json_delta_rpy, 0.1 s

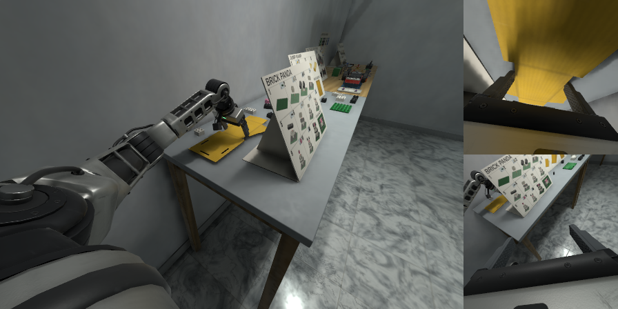R 349 -180 254, 64 55 -54, 67 -74 3, 110. L 614 425 23, 50 1 -87, -3 100 0, 99. Base. Head 38 36. Camera 109 54 344, 64 50 -58, 61 -79 0

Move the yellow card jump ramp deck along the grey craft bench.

{"left": {"position": {"x": -7.2, "y": -0.8, "z": 7.1}, "rotation": {"roll": 0.0, "pitch": 0.0, "yaw": 2.1}, "grip": 0.86}}
